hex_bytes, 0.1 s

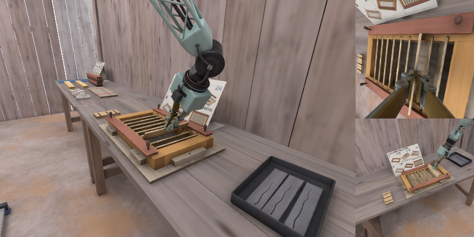R -25 290 710, -35 82 45, 50 57 -65, 6. Camera 388, 1 34 94, 100 -3 0

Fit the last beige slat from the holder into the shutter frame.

80180881B800800800FFC
